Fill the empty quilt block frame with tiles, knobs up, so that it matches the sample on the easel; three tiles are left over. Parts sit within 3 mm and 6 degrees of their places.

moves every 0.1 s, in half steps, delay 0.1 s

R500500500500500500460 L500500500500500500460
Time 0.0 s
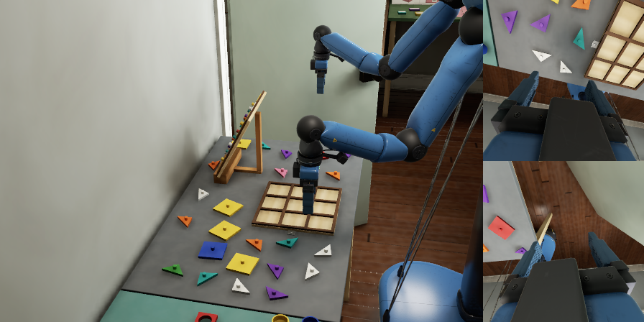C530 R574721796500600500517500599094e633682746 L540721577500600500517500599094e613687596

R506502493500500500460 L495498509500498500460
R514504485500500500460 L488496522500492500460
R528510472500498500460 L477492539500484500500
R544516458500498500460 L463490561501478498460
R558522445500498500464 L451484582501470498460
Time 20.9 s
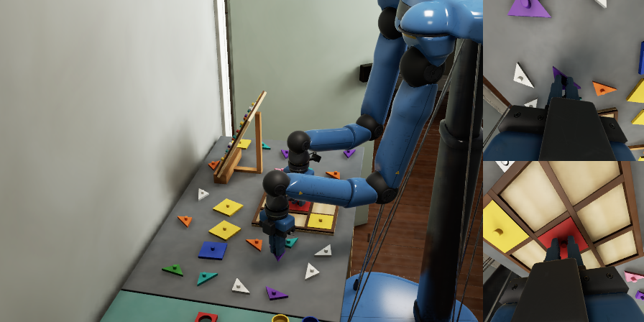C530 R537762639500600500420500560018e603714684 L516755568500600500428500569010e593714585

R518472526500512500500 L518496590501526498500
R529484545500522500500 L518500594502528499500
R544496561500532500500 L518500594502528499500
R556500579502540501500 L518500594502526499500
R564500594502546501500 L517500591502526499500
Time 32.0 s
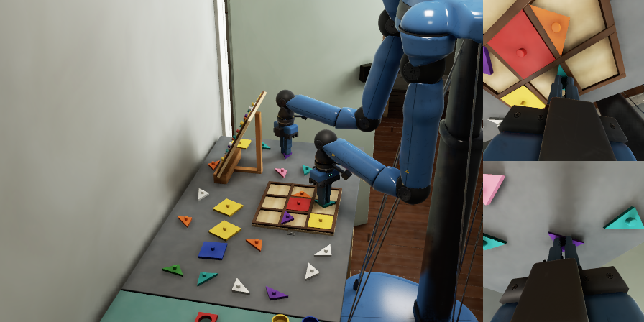C530 R533765737500600500436500577010e605714704 L559763641500600499583501556010e615716586

R501468498 L502500501500500500508
R504462486500496500500
R508464469500490500500
R512470445498484499500 L502498501
R516476424498478499500 L500494500
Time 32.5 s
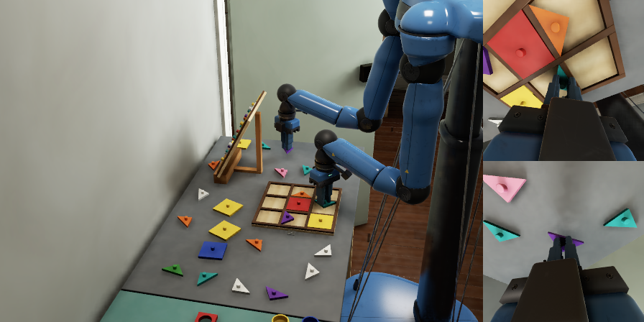C530 R534757732500600501432500574010e606715703 L559763641500600499583501556018e615716586

R522486400498470501500 L500484500
R525494383498464501500 L499474496500500500507
R527498377498464499500 L496470484
R529500377498464499500 L494472469
R529502375498462501500 L488484443
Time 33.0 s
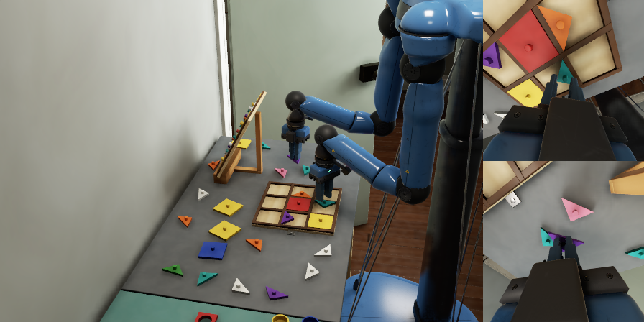C530 R540754702500600500413500549010e616716697 L559757639500600500583500556025e615716586

R527502375496462501500 L482496419
R527500375496464499500 L476500396
R527500375498464499500 L470500378500500500500
R527500375498462499500 L471500370
R527500375496462499500 L469500369
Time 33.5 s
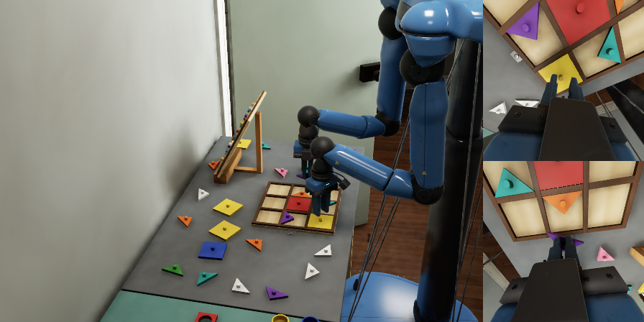C530 R548754667499600500401499516010e621716696 L552756612500600501583499556025e624715584

R527500377496462499500 L469500369
R524500378496464499500 L469500369498498501500
R523500392496468499500 L469500368
R519502412498474499500 L470500372
R515508438499482496500 L474502388
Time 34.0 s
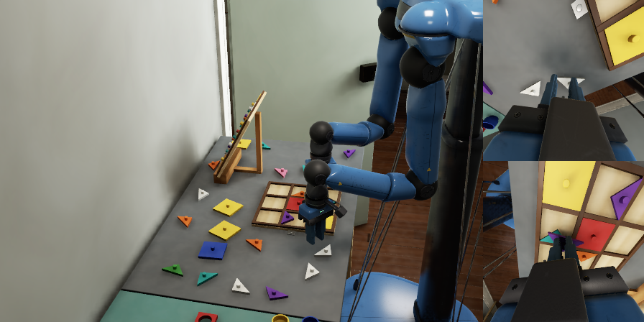C530 R556755636500600498402500482010e613716690 L544756576500600501582499557025e622716590

R508516461500488492500 L479504407
R505520481500494492500 L485510434
R503520495500498494500 L489516458
R500512500 L493510480
hold
